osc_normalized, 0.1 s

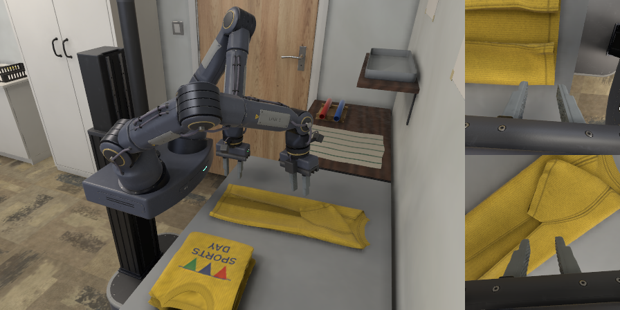R 550 -15 118, 14 0 -99, 89 -45 12, 35. L 296 54 73, 0 0 -100, -100 0 0, 40. Base. Camera 685 -854 693, -35 80 -48, 92 39 -1

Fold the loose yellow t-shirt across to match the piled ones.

[-0.093, -0.036, -0.001, -0.004, 0.009, 0.024, 0.37, 0.003, -0.006, -0.002, 0.000, 0.000, 0.000, 0.28, 0.000, 0.000, 0.000]
